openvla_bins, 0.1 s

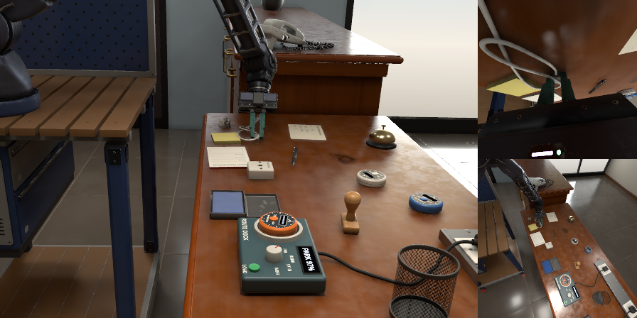R 52 -72 1467, -5 97 -24, 100 4 -3, 14. Camera 1209, 3 -93 -36

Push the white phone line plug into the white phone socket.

128 118 122 131 133 125 0
